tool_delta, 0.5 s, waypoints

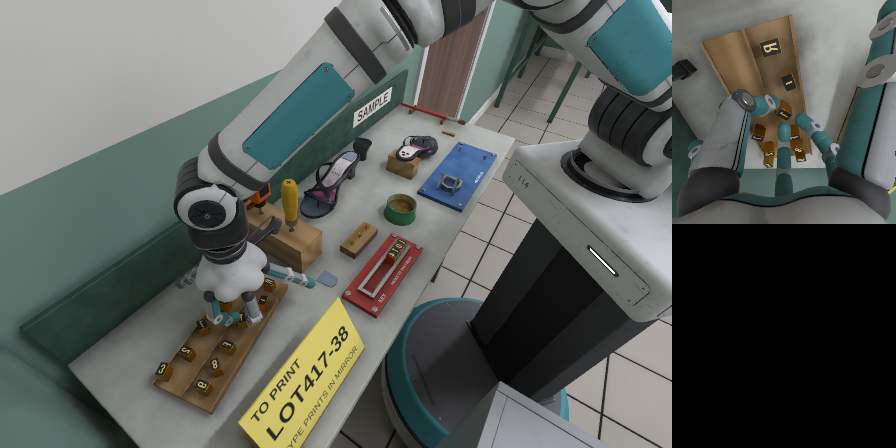R -140 519 315, 1 100 0, 2 0 -100, 28, tips 0 -22 147, 113 -36 129, 13 18 147, -12 17 146, -113 -37 129. Base. Camera 1379, 2 71 71, 100 -4 0

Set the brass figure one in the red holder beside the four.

R487506500500499502501i500500500m500500500r500500500l500500500 B500500500
